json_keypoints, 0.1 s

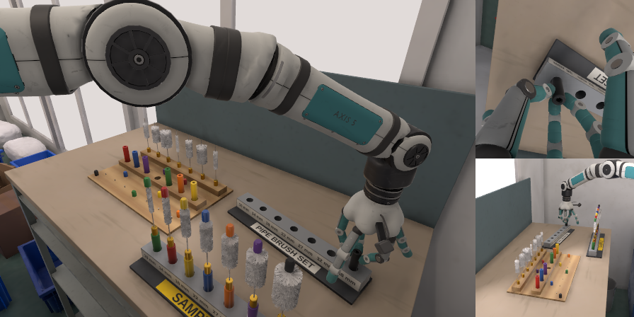R 744 -263 76, 0 3 -100, 26 97 3, 9, tips 0 -12 146, 89 -29 145, 10 13 147, -6 8 146, -97 -32 142. Base. Camera 288 -454 517, 52 71 -47, 81 -58 2
{"arm": {"points": [744.0, -266.7, 195.7, 740.1, -277.0, 75.3, 747.6, -248.7, 76.2], "thumb": [0.0, -12.4, 145.7], "index": [89.1, -28.9, 145.0], "middle": [9.8, 12.6, 147.2], "ring": [-5.9, 7.6, 145.9], "little": [-97.2, -31.5, 141.8]}, "base": [0.0, 0.0, 0.000]}

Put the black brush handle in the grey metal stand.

{"arm": {"points": [744.2, -266.6, 194.7, 741.3, -272.4, 74.5, 746.5, -253.1, 75.1], "thumb": [0.5, -6.4, 142.7], "index": [90.0, -29.3, 144.9], "middle": [2.3, 3.6, 141.2], "ring": [-3.3, 7.6, 145.3], "little": [-98.7, -32.0, 141.3]}}
